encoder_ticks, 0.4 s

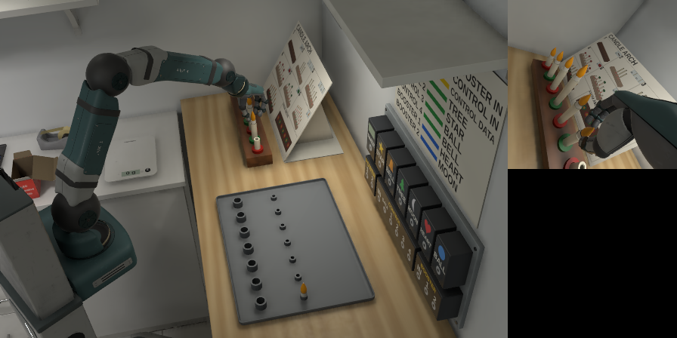R joints -2 25 95 23 0, 675 35 141, 0 0 -100, 100 3 0, 25, tips 15 27 124, 24 67 125, 6 67 125. Torso joints 568. Base. Camera -260 -1078 1131, 49 59 -64, 73 -68 -7
2027,2330,3130,2310,2049,25,15,27,124,24,67,125,6,67,125,568,0,0,2048

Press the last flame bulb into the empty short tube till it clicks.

2059,2263,3144,2362,2049,26,15,26,124,24,68,125,6,67,125,568,0,0,2048
